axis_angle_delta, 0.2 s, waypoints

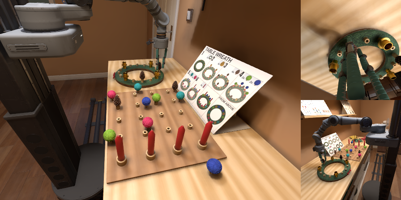R 615 299 74, 1 0 -100, 21 -98 0, 37. Base. Camera 309 -669 457, 20 80 -56, 97 -23 3

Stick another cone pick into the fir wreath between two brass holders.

position: 0.0 0.0 -0.1; gripper: 3.4
base: 0.0 0.0 0.0
